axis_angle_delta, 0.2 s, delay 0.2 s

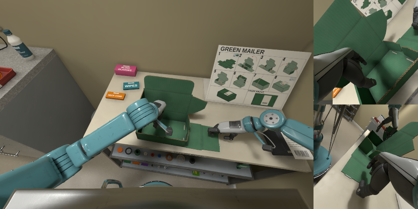R 356 -287 31, 2 9 -100, 26 96 9, 29, tips 16 17 107, 16 77 108, 6 44 74. L 404 -10 115, 0 0 -100, -94 35 0, 37, tips 15 -11 125, 15 -82 126, 6 -44 75. Base. Head 0 54. Camera 118 0 623, 58 0 -81, 0 -100 0

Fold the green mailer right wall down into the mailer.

right position: 0.2 -0.2 -2.9; rotation: -0.23 -0.04 0.97 0.5; gripper: 2.9; thumb: 0.0 0.0 0.0; index: -0.1 0.0 -0.1; middle: 0.0 0.0 -0.1
left position: 0.0 -0.3 -4.6; gripper: 3.7; thumb: 0.0 0.0 0.0; index: 0.0 0.0 0.0; middle: 0.0 0.0 0.0
base: 0.0 0.0 0.0
